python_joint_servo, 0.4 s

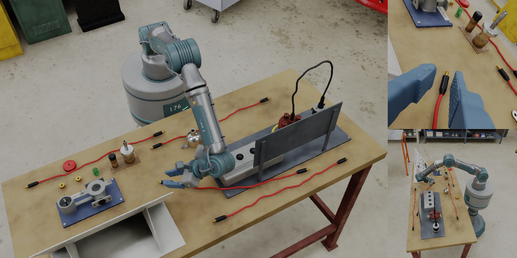R joints 13 61 70 -36 90 -45, 538 -263 69, -65 -45 -61, -66 74 16, 25. Torso joints 195. Base. Camera 1316 -594 1212, -59 34 -73, 55 83 -6
arm.servo_j([0.221, 1.073, 1.217, -0.623, 1.573, -0.788])
arm.gripper.move(0.025)
torso.move(0.195)
base.move(0.000, 0.000, 0.000)

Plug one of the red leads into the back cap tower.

arm.servo_j([0.230, 1.100, 1.283, -0.632, 1.486, -0.746])
